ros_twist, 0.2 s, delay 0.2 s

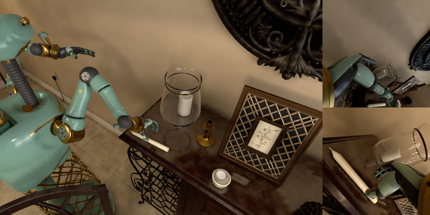R 311 -387 62, 5 -28 -96, 100 4 4, 41, tips 13 13 104, 17 66 105, 3 67 105. L 322 -26 335, 9 -100 -3, -94 -9 32, 81, tips 13 10 103, 18 -89 104, 3 -89 105. Camera -139 -765 828, 57 41 -71, 59 -81 1

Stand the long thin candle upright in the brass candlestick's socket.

right_twist: {linear: {x: 0.000, y: 0.000, z: 0.000}, angular: {x: -0.01, y: 0.01, z: 0.01}}
right_gripper: {position: 0.042}
right_thumb: {thumb_x: 0.000, thumb_y: 0.000, thumb_z: 0.000}
right_index: {index_x: 0.000, index_y: 0.000, index_z: 0.000}
right_middle: {middle_x: 0.000, middle_y: 0.000, middle_z: 0.000}
left_twist: {linear: {x: 0.000, y: -0.002, z: 0.000}, angular: {x: 0.00, y: 0.00, z: 0.00}}
left_gripper: {position: 0.081}
left_thumb: {thumb_x: 0.000, thumb_y: 0.000, thumb_z: 0.000}
left_index: {index_x: 0.000, index_y: 0.000, index_z: 0.000}
left_middle: {middle_x: 0.000, middle_y: 0.000, middle_z: 0.000}
